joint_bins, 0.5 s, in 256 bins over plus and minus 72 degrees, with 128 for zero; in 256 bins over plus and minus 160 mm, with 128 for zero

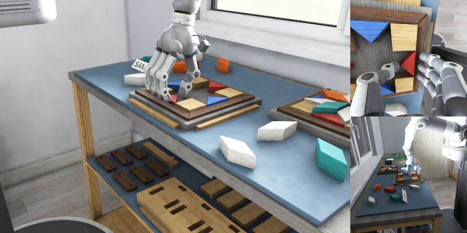R joints -27 70 -61 121 54 67 85, 406 -185 64, -20 0 -98, -98 5 20, 49, tips 0 -37 176, 30 36 178, 0 35 178, -30 35 178. Torso joints 859. Base. Camera -117 -844 375, 57 71 -42, 78 -63 0

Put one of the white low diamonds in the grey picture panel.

125 122 122 130 120 131 129 81 128 128 128 128 128 128 128 128 128 128 128 128 128 128 128 128
